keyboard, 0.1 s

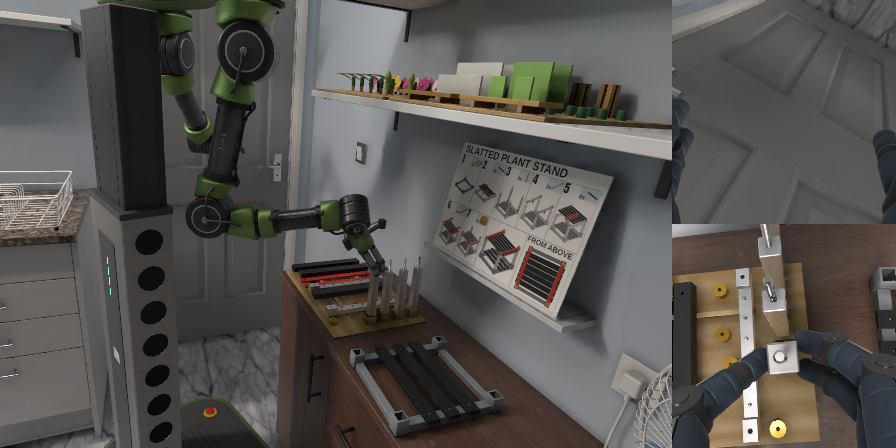R 150 484 1087, 49 85 21, 40 0 -92, 15, tips 0 -17 145, 12 15 146, -12 15 146. L -470 361 1947, 1 88 48, -74 33 -59, 126, tips 0 75 145, 12 -74 147, -12 -74 147. Base. Camera 1471, 3 32 95, 100 -8 0

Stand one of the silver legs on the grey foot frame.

R> d16 r3 s17 x15
